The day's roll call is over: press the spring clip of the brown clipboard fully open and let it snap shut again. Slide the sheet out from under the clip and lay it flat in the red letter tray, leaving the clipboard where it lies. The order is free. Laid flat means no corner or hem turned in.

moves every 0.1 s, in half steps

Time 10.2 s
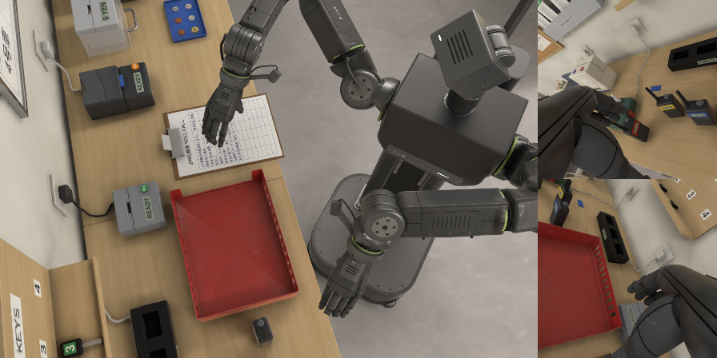C566 R484756400500600500451500413080t513490603i518589604m503590605r489590602l476588586e525726487 L539748308500600500549500587080t513510603i518411604m503410605r489410602l476412586e627701333

R504498501 L504498501
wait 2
R503498496500498502500
R502500484503494505500
R505502464505488507500
R506506442507482511500
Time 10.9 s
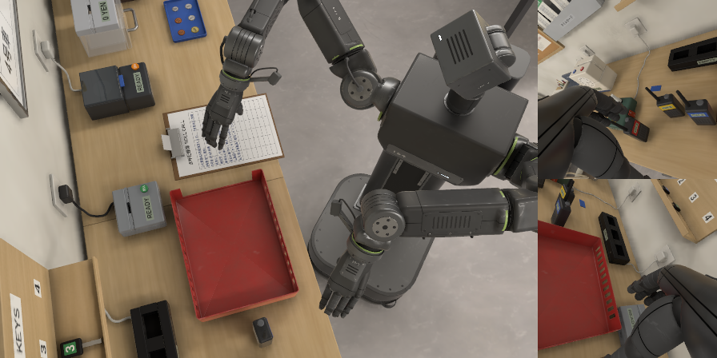C566 R484756398499600501454501411080t513490603i518589604m503590605r489590602l476588586e523725486 L539748308500600500548500587080t513510603i518411604m503410605r489410602l476412586e627701333

R509510422506476513500e433504448
R512514405504472515500e418514436
R517520391500468514500e408530424
R523524384494466513500e405548418
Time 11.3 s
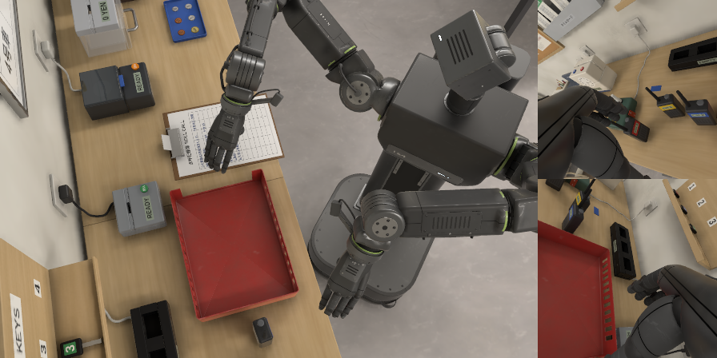C566 R484758386492600504466501406080t513490603i518589604m503590605r489590602l476588586e511726476 L539748308500600500548500587080t513510603i518411604m503410605r489410602l476412586e627701333

R523530384486468510500e407572418
R520532390477474505500e414598423
R508534404470484498500e426624435
R488534428465496493500e446646454
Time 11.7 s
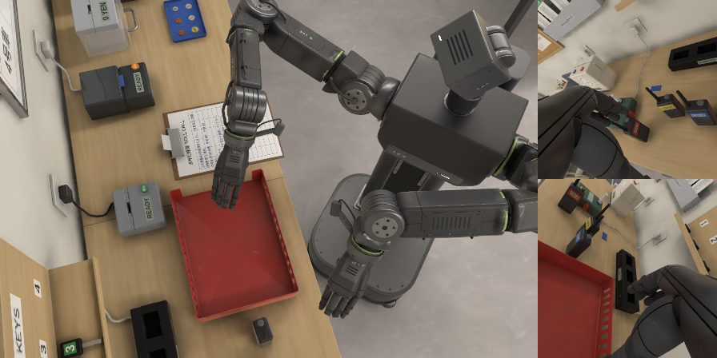C566 R487764364487599493484491402080t513490603i518589604m503590605r489590602l476588586e496739463 L539748308500600500548500587080t513510603i518411604m503410605r489410602l476412586e627701333

R462538458461512488500e467662473 Le498504498
R432544494460528486500e496670501
R404554535464544487500e523662525
R384562578469558488500e548648547
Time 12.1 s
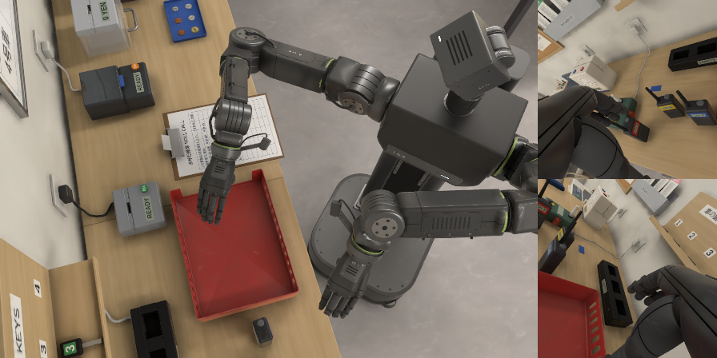C566 R478771359492596473472472408080t513490603i518589604m503590605r490590602l476588586e493766460 L539748308500600500548500587080t513510603i518411604m503410605r489410602l476412586e627701333

R371570623477568491500e569626566
R370574661487574494500e585600581
R378572691496578499500e595574586
R396562707504576503500e597548585
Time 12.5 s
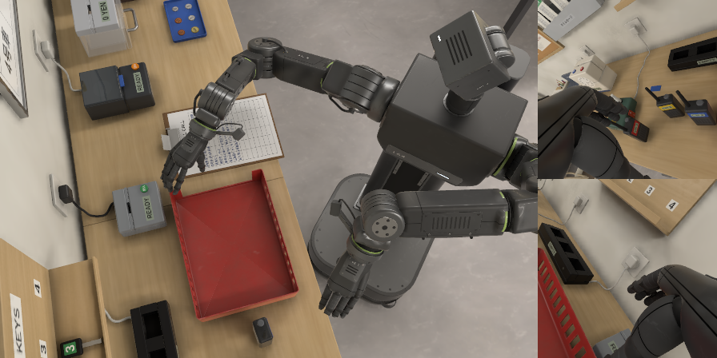C566 R456783382485593467437465430080t513490603i518589604m503590605r490590602l476588586e506786473 L539748308500600500549500587080t513510603i518411604m503410605r489410602l476412586e627701332

R418550709509570505500e594528578
R442534698513562506500e583510568
R462522670515552506500e571500557
R477510632513540506500e553494542
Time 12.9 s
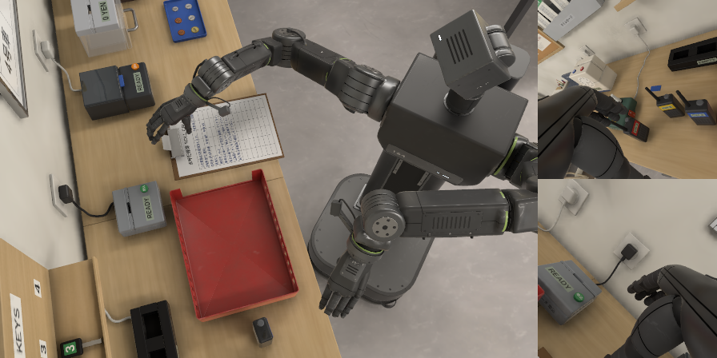C566 R444790416472594480417466456080t513490603i518589604m503590605r490590602l476588586e521790485 L539748308500600500549500587080t513510603i518411604m503410605r489410602l476412586e627701332

R488504587509526505500e535494527
R496500546
hold
hold
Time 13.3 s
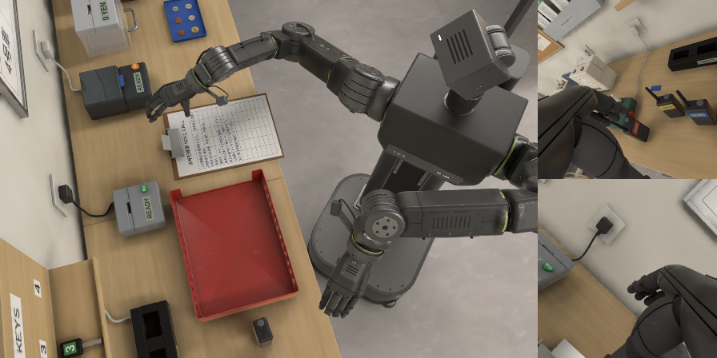C566 R442791427468594487413466465080t513490603i518589604m503590605r490590602l476588586e526789488 L539748308500600500549500587080t513510603i518411604m503410605r489410602l476412586e627701332

hold
hold
hold
R504496499
R506496499
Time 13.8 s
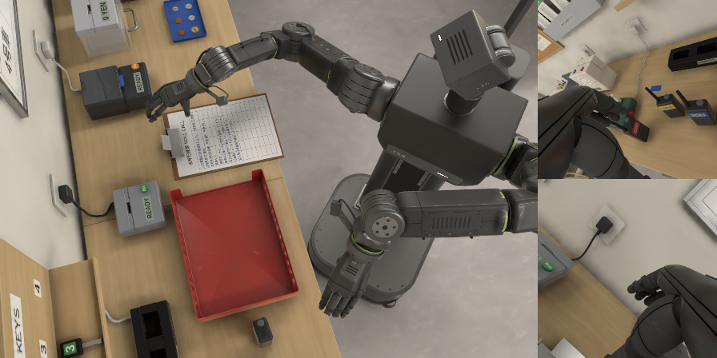C566 R442791427468594487413466465080t513490603i518589604m503590605r490590602l476588586e526789488 L539748308500600500549500587080t513510603i518411604m503410605r489410602l476412586e627701332

hold
R506496501
hold
hold
hold
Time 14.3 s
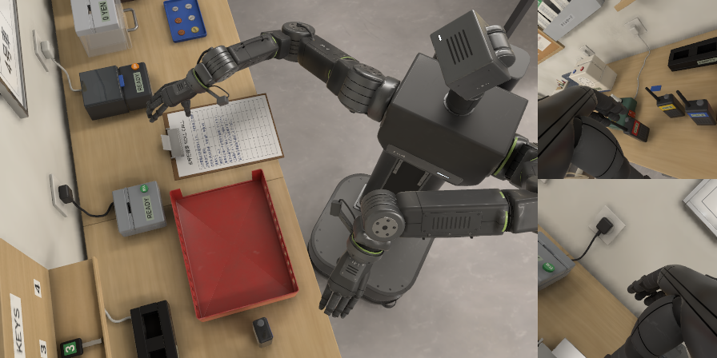C566 R442791427468594487413466465080t513490603i518589604m503590605r490590602l476588586e526789488 L539748308500600500549500587080t513510603i518411604m503410605r489410602l476412586e627701332

R502502500t500504501i500496501m500496500r500496500l500497502 L499510520498508502500
R500506500i500495501m500495500r500495500 L496522542495518503500
R498508500i500495501m500495500r500495500l500497502 L492534568491530507500
R498508500t500506500i500495500m500495500r500495500l500496502e497512492 L488540583489536508500
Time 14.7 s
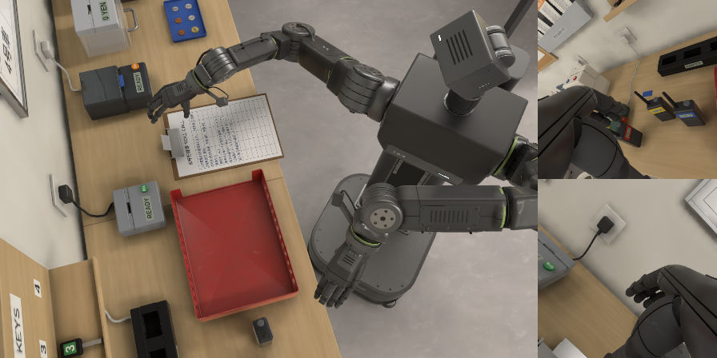C566 R442792427468594487413466465077t513494604i518583605m503584605r490584602l476585588e526789488 L538751315498600497558504582080t513510603i518411604m503410605r489410602l476412586e628700333

R500508500t500506500i500495500m500495500r500495500e498520488 L487546593488540510500
R500510500t500505500i500496500m500495500r500495500l500497502e498524486 L486550597490542511500
R498512500t500505500i500496500m500495500r500495500e499518490 L486552597490544511500
R498512500t500506500i500496500m500495500r500495500l500497501 L488554599490544511500
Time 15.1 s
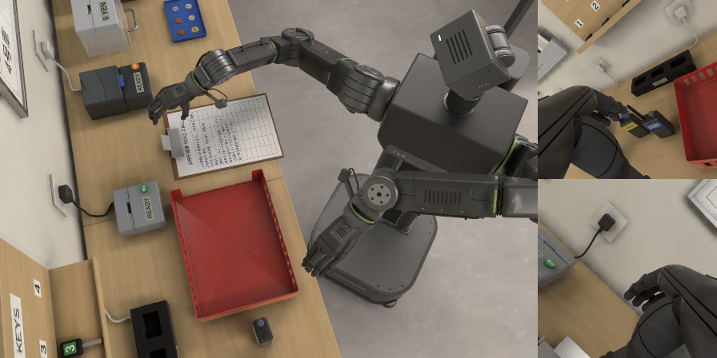C566 R441794427468594487413466465064t513501604i518577605m503578605r490578602l477580590e526793486 L534760330491599491575513565080t513510603i518411604m503410605r489410602l476412586e629699335

R498514498i500496500m500495500r500495500l500495502 L488554599492544513500e483494518
R498514498t500505500i500496500m500495500r500495500l500494501 L488554599494544513500e477496517
R496514499t500505500i500496500m500495500r500495500l500495501 L486552599494544513500e472504512
R496514499t500505500i500496500m500495500r500495500l500496500 L486552597494544515500e468516499
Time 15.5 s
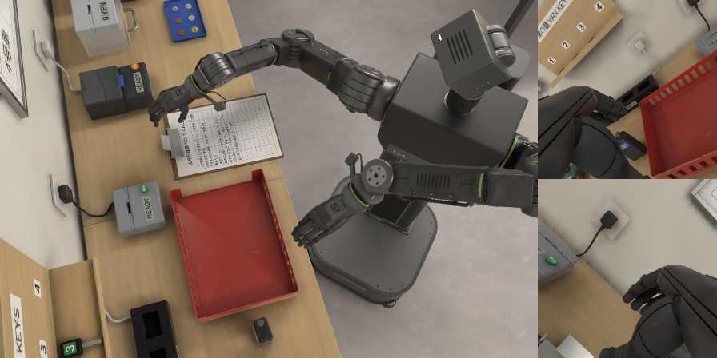C566 R440797427468594487413466465052t513507604i517572605m504572605r490572602l477570593e526793486 L531769347481598490587522543080t513510603i518411604m503410605r489410602l476412586e626698338

R496516499t500505500i500495500m500495500r500495500l500499499 L486554597494544515500e461540474
R496516499t500505500i500495500m500495500r500495500l499501499 L486554597496546516500e457566447
R498516498t500505500i500495500m500495500r500495500l499503498 L486554597498546516500e450596428
R498516498t500504500i500495500m500495500r500495500l499503498 L486552595500544516500e446620422
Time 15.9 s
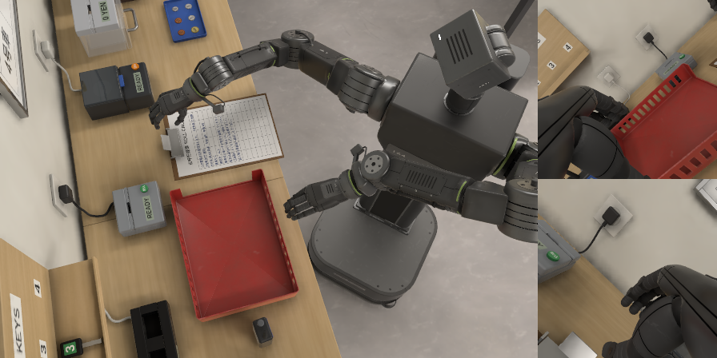C566 R439800426468594487413466465040t513513604i517566605m504566605r490565602l477568594e527794486 L529778363471595493594530519080t513510603i518411604m503410605r489410602l476412586e619706332

R496516497t500504500i500495500m500495500r500495500l499503498 L486552595500544516500e444638425
R496518499t500504500i500495500m500495500r500495500l499508498 L485552595499544518500e444652438
R496518499t500504500i500494500m500495500r500495500 L485552595501544518500e446662452
R496518499t500504500i500495500m500495500r500495500 L485554595503544519500e452670467
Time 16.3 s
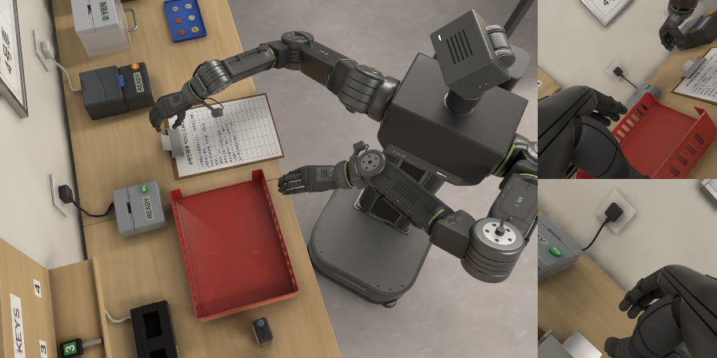C566 R438803426468594487413466465029t513518604i517559606m504559605r490559602l477574592e527795485 L525787379461592502592539495080t513510603i518411604m503410605r489410602l476412586e610729321

R496516499t500504500i500494500m500495500r500495500 L485554595504544517500e458672482
R498516500t500504500i500494500m500495500r500495500 L485554593504544517500e464672497
R498514500t500504500i500494500m500495500r500495500 L485554593504544517500e470660514
R496514499t500504500i500494500m500495500r500495500 L483554593506542517500e476650525
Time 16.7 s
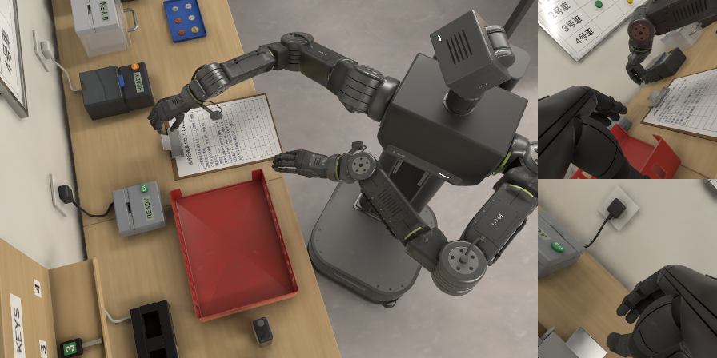C566 R437806426468594487413466465018t513522604i517552606m504553605r490553602l476576592e527795485 L522795395455588514584547473080t513510603i518411604m503410605r489410602l476412586e604756319

R496516499t500504500i500494500m500495500r500495500 L483556593506542515500e481638536
R496516499t500504500i500494500m500495500r500495500 L483556591508542515500e484624544
R498514498t499504500i500494500m500495500r500495500 L484560583508538513500e487610549
R498512500t499504500i500494500m500495500r500495500 L484562570507532511500e491598551
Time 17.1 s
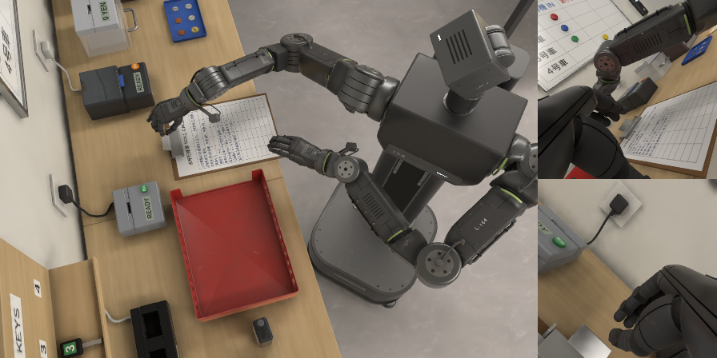C566 R436809425468594487413466465006t513527605i517545606m504547605r490547602l476576592e527796484 L519805411454584529572554457080t513510603i518411604m503410605r489410602l476412586e600777326

R498512500t500504500m500495500r500495500 L484568552505522509500e499594550
R498510500t500504500m500496500r500496500 L485572536503514505500e507590549
R498510498t500505500 L485578520e514586546
R500508498t500505500 L486576512e518580547
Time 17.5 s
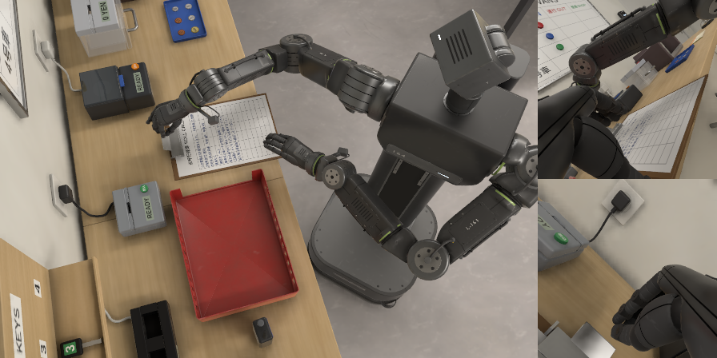C566 R435811425468594487413466465000t513531605i517542605m504543606r490542602l476576592e527797484 L516815417454582534567557452080t513510603i518411604m503410605r489410602l476412586e601792333

R500508500t500505500 L489568508500500502500e516568543
R500508500t500503499i500498499m500499499 L493556507e513554536
R500506500t501513495i499492497m500496498l501499500 L497536506e507532525
Rt502516493i499490496m500495498 Le504516515
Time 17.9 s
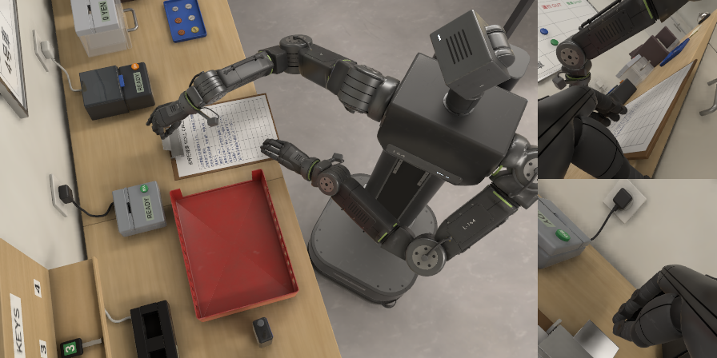C566 R435812425468594487413466465000t512536604i517542605m504541605r490542602l477575592e527797484 L514826418454582534566558452080t513510603i518411604m503410605r489410602l476412586e604802339

Rt501506498i500495499m500498500
Rt501502499i500497499m500499500
hold
Ri500498499m500500499l500499500
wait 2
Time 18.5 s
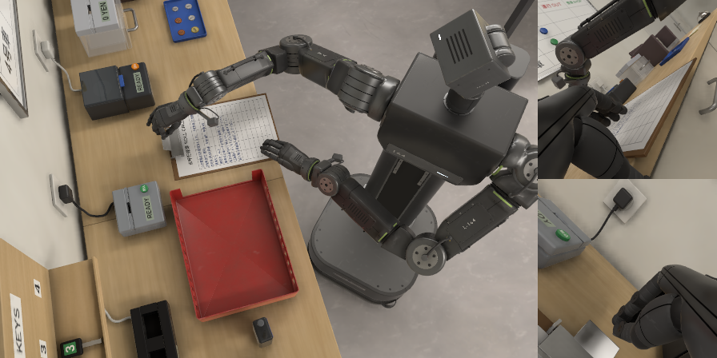C566 R435813425468594487413466465000t512534604i518540605m503541605r490542602l477574592e527797484 L514826418454582534566557452080t513510603i518411604m503410605r489410602l476412586e604802340

L504496501
Rl500499500
hold
Rt501504499
Ri500501500
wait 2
R502506502 L502506502
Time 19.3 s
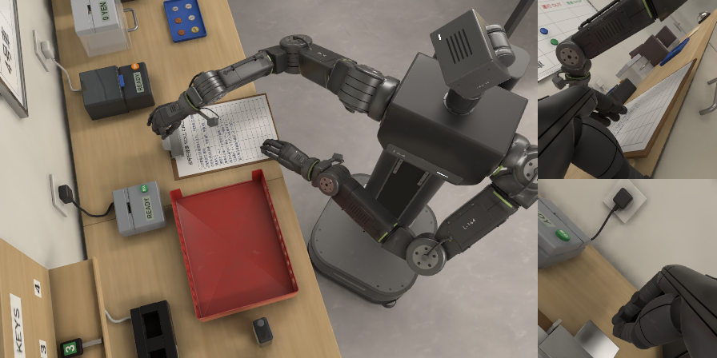C566 R435812425468594487413466465000t512533604i518540605m503541605r490542602l477572592e527797484 L514826418454582534566557452080t513510603i518411604m503410605r489410602l476412586e604802340

R500512502 L500512502e501512510
R500520502t500503498 L500520502e504516515
R498524500 L498524502e504518515
R500526500 L498524500e504514513
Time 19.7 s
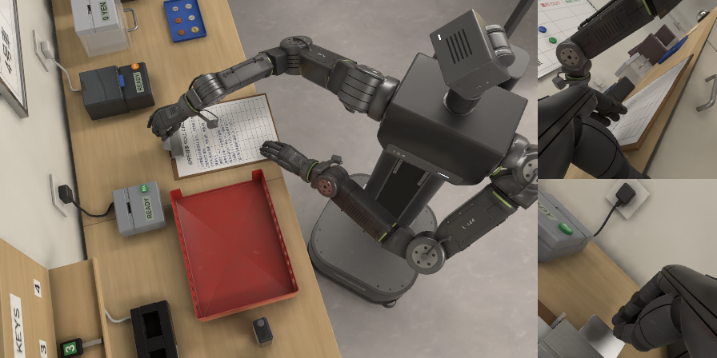C566 R434816425468594487413466465000t511533604i518540605m503541604r490542602l477572592e527798483 L514829418454582534566558452080t513510603i518411604m503410605r489410602l476412586e605804341

R498526500 L498524500e501510510
R498522500 L500518500e501506508
R500520500 L502514500e499504506
R500518500 L504512501e499502506
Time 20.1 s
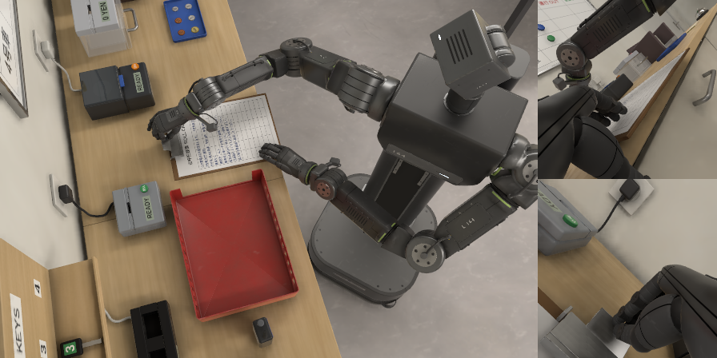C566 R433820425468594487413465465000t511533603i518541605m503541604r490542602l477572592e527799483 L514832418453582534566558452080t513510603i518411604m503410605r489410602l476412586e605806343

R500520500 L502510500e499502504
R498522500 Le499502504
R498520500
Rt502514495i500494497m500497499l500499500
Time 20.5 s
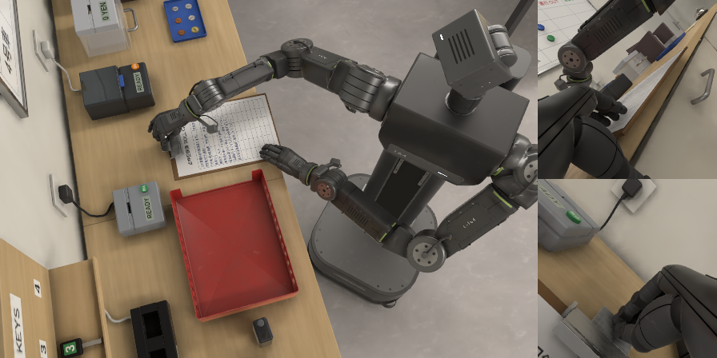C566 R433821425468594487413465465000t511535603i518541605m503541604r490542602l477572592e528800482 L514833418453582534566558452080t513510603i518410604m503409605r489410602l476412586e605806343

Rt504525488i499487493m501493497l500498500
Rt505529484i498484492m501491496
Rm501492496l500498500 Lm500502500
Rl500498500 Lm500502501
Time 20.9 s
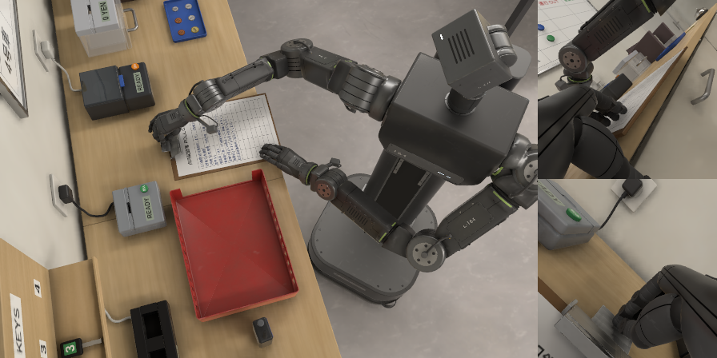C566 R433822425468594487413465465000t511539602i517541605m505540604r490542602l477570592e528800482 L514833418453582534566558452080t513510603i518410604m503409605r489410602l476412586e605807343

Rt506526485i499483491
Rl500498500 L504502501
Rl500498500 L508502501m500503501
L514502502
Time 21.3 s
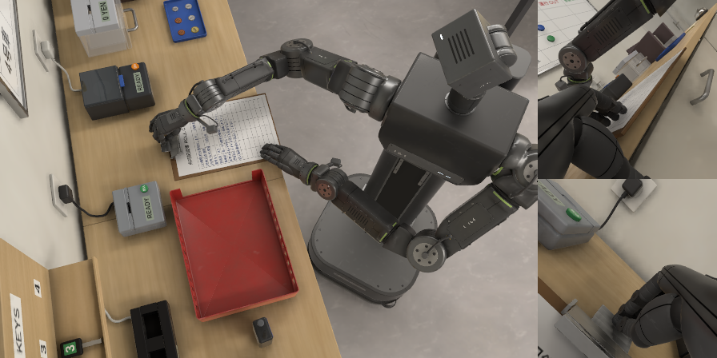C566 R433822425468594487413465465000t512539602i518541605m506540604r490542602l477567592e528800482 L514833418453582534566558452080t513510603i518410604m503409605r489410602l476412586e606807343

Rl500498500 L518502501
Rl500498500 L524502501
Rl500498500 L526502502m501504500
Rl500498500 L528502504m501505500
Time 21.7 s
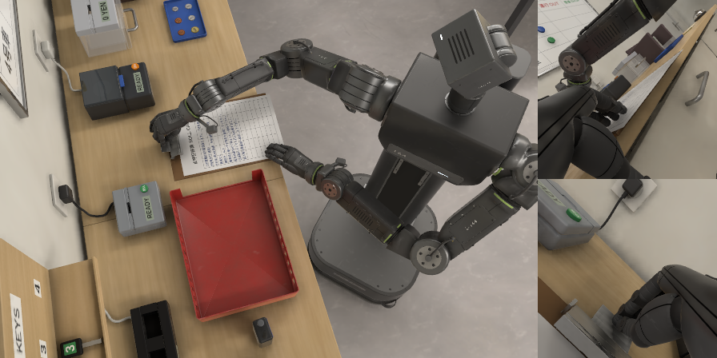C566 R433822425468594487413465465000t512539602i518541605m506540604r490542602l477565592e528800482 L518833418453582534566558452080t513510603i518410604m503409605r489410602l476412586e609809343

R500508500500500498500l500498500 L526502504e522518501
Rl500498500 L526502504m501505501e524520503
Rl500498500 L526502504i500501500e525522506
Rl500498500 L524502503e522520503
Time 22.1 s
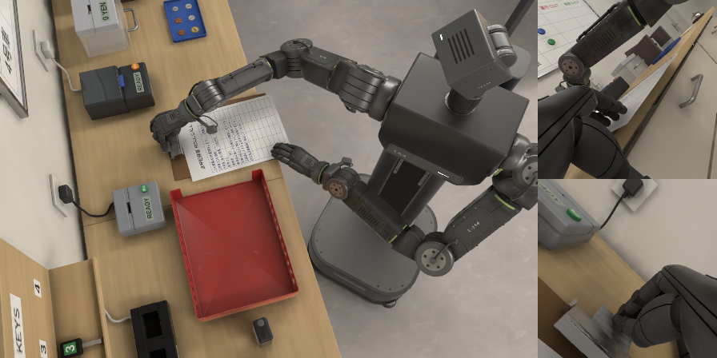C566 R433822425468594487413466465000t512539602i518541605m506540604r490542602l477563592e527800482 L522833419453582534566558452080t513510603i518410604m503410605r489410602l476412586e613813343

Rl500498500 L522502503e518516503
Rl500498500 L516502502i500501501e512510500
Rl500498500 L510502501m500506502e506504501
Rl500498500 Le502500500
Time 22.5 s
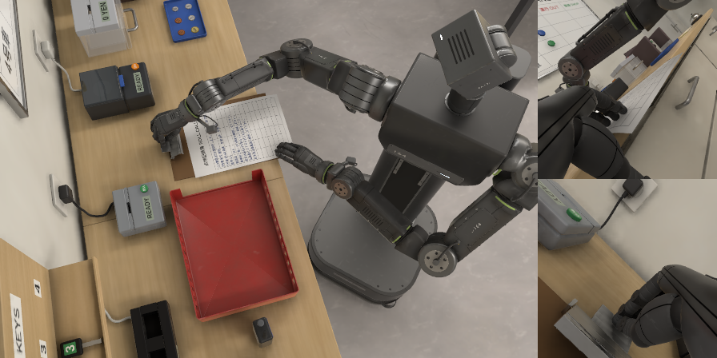C566 R433822425468594487413466465000t512539602i518541605m506540604r490542602l477560592e527800482 L525833419453581534566558452080t513510603i518411604m503409605r489410602l476412586e615815343

Rl500498500
Rl500498500 Li500499500
Rl500498500
Rt503519490i499487494m498495498 Lm501507501
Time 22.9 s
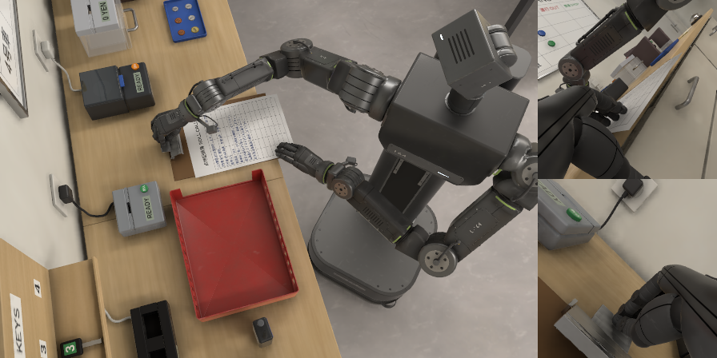C566 R433822425468594487413466465000t512539602i518541605m506540604r490542602l477558592e527800482 L525833419453581534566558452080t513510603i518411604m503409605r489410602l476412586e616815343

Rt502510495i500492497m497498500
Rt501501498i501497499m497500501
Rt502511494i500490496m499497499l500499500
Rt504523487i497485493m500494498l500498500 Lm500507501
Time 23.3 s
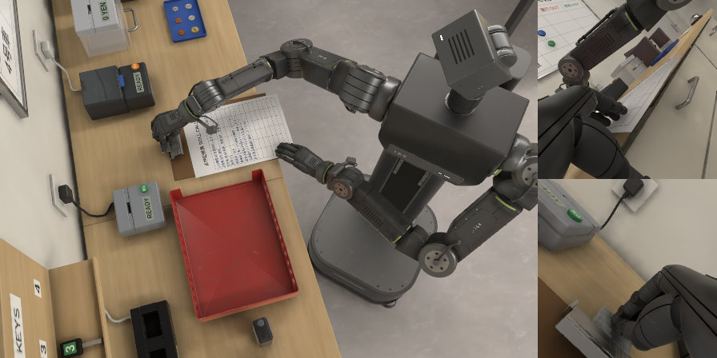C566 R433822424468594487413466465000t511539602i519539605m503540603r490542602l477557592e527800482 L525833419453581534566558452080t513510603i518411604m504409605r489410602l476412586e616815343

R500494502t505526485i497485492m501494497 L502498498m500508501
R500456502l500498500 L503484496
R508428503500500502500t505521488i499488494r500501500 L506470489
R525430506497498506500t504510495i499496498m501499499r500504500 L513454478498500498500
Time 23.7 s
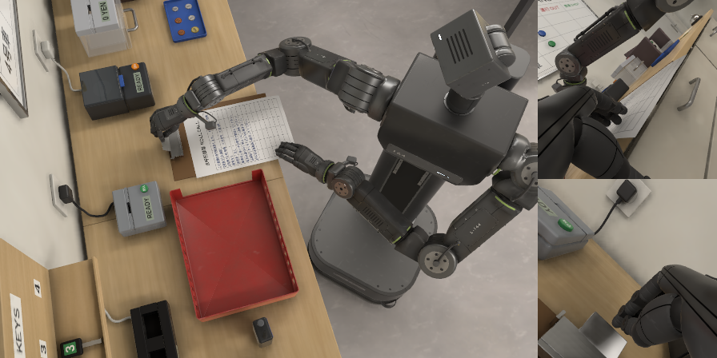C566 R433815425468594487413465465000t510543601i517539604m502541604r490543602l477555592e526798483 L525830418453582534566557452080t513510603i518411604m504417606r489410602l476412586e615814342

R550450507497496510500t503496501i500504500m501503500r500505500l500496500 L524444461499498496500m500497500
R573468512494494513500t502483504i501514501m501510501r499509501l500501500 L538438443497494495500m500494499
R581474514494492517500t502488503i501509501m500506501r500504500l500497500 L549440426495492493500
R577478515494494517500t501483503i501512501m499510501r500507500l501503500 L555442415495490493500m500497499e544470432
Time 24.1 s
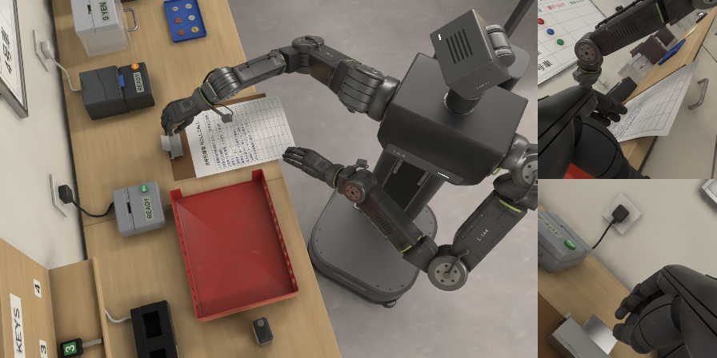C566 R444809427461591483417458463005t512531604i518549605m503549605r489550603l476553592e535800486 L531821408455584531570554453080t513511603i518411604m504411605r489410602l476412586e618810334

R561482511494494513500t500486501i500511501m500512501r500510499l500508500 L555444413495492491500e546466432
R537488507t500484500i500515500m501515500r500515500l500511501 L550450418495492493500e545466438
R518494503t501487501i499512500m501513500l500511500 L540460435497494493500
Rr500508500l500508500 L524476461
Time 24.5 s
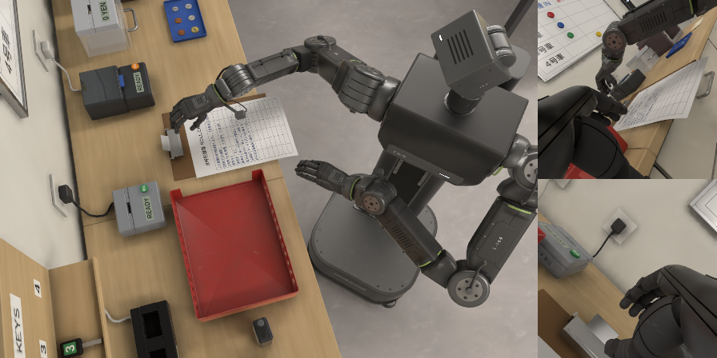C566 R450807427457588480420453462038t512514605i518565606m503565605r489564602l477565592e544802488 L539813395457586527574551455080t513511603i518411604m504411605r489410602l476412586e626805323

hold
Rt500499500i500501500 L505496497
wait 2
R504498501
R504494501 L504496501
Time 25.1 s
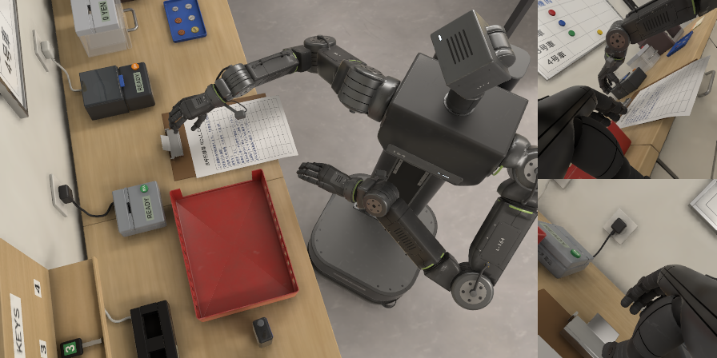C566 R450807427458588480420453462041t513512605i517566606m503567605r489567602l476568592e544802488 L539812394457586526574550455080t513511603i518411604m504411605r489410602l476412586e627803321

R504484501e502482502 L502486500e498486502
R502472500e500468502 L502472500e500472502
R502456500e502454500 L502458500e500456502
R502444500e500446500 L504446501e498448502
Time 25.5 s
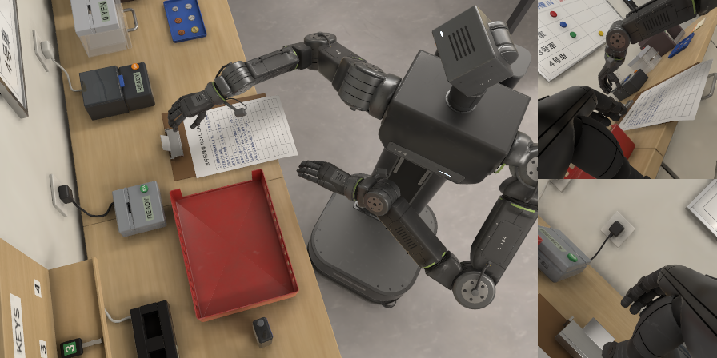C566 R450805427458588480420453462041t513512605i517566606m503567605r489567602l476568592e544798488 L539809394457586526574550455080t513511603i518411604m504411605r489410602l476412586e627799321

R504432501e498442502 L504434501e494440499
R504432501e496440501 L504432501e492440499
R504436501e498444502 L502436502e494442499
R502442500e500446500 L502442502e496444499
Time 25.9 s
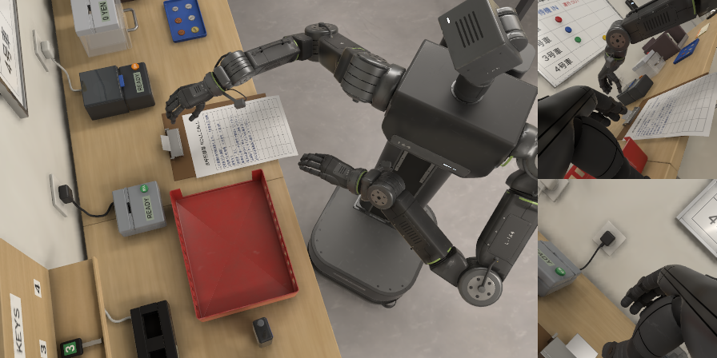C566 R450794427458588480420453462041t513512605i517566606m503567605r489567602l476568592e543789488 L539799394457587526574550455080t513511603i518411604m504411605r489410602l476412586e627789321

R502442500e500446500 L502444500e498444502
R502442500e500444500 L504444501e498444500
R504446501e502446500 L504446501e500446502
R504446503e502446500 L504446501e500446502
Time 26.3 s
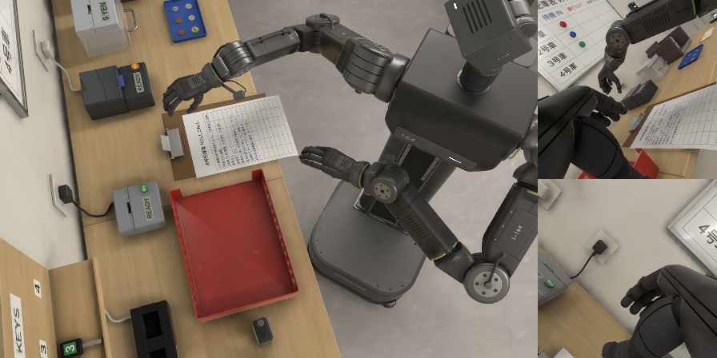C566 R450784427458588480420453462041t513512605i517566606m503567605r489567602l476568592e543779488 L539788394457587526574550455080t513511603i518411604m504411605r489410602l476412586e627780321

R504446503e502446500 L504446501e498446502
R502444500e500446500 L504446501e498446502
R502444500e500446500 L504446501e498446502
R502444500e500444500 L502446500e498446502
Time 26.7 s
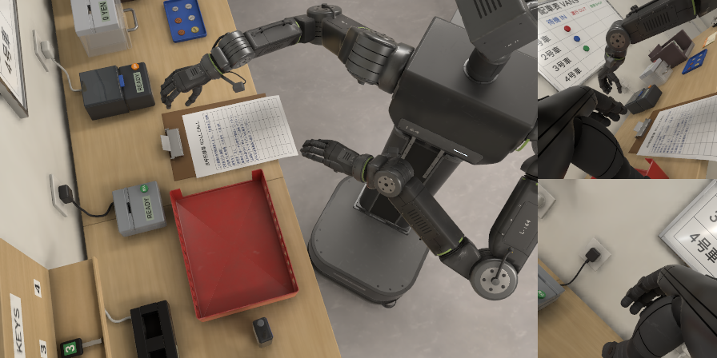C566 R450775427458588480420453462041t513512605i517566606m503567605r489567602l476568592e543770488 L539780394457587526574550455080t513511603i518411604m504411605r489410602l476412586e627771321

R504444501e500444500 L502446500e498446502
R504444501e500446500 L502446502e498446502
R504444501e500446500 L504444503e498446502
R502448500e502446500 L504448501e500448502
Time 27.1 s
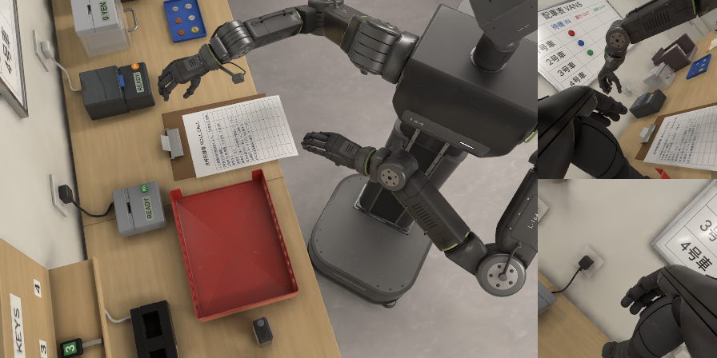C566 R450767427458588480420453462041t513512605i517566606m503567605r489567602l476568592e543761488 L539772394457587526574550455080t513511603i518411604m504411605r489410602l476412586e627762321

R502456500e504450499 L504456501e503452505
R504470501e504464499 L504470501e501464504
hold
hold
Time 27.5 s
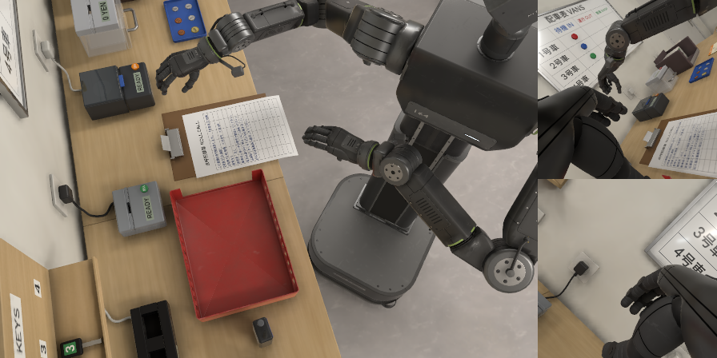C566 R450760427458588480420453462041t513512605i517566606m503567605r489567602l476568592e544755488 L539765394457587526574550455080t513511603i518411604m504411605r489410602l476412586e627756321

R502496502
hold
hold
hold
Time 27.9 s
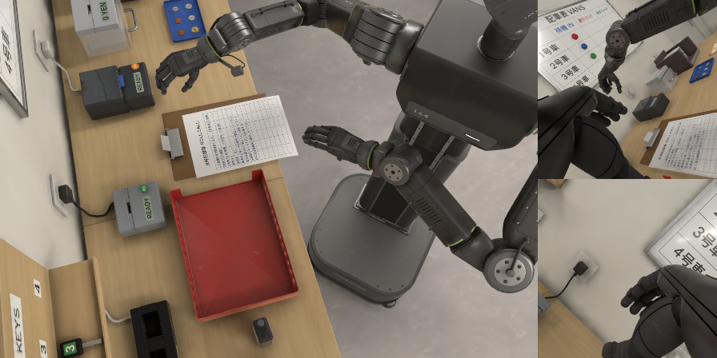C566 R449760428458588480420453462041t513512605i517566606m503567605r489567602l476568592e544754488 L539765394457587526574550455080t513511603i518411604m504411605r489410602l476412586e627756321

R524514503497500504500 L501492478498500498500e499468478
R548532507497500508500 L500486456497500495500e500438456
R573554512494502513500 L498480429495500493500e505404436
R589568515494502515500 L498474415495500491500e508376430
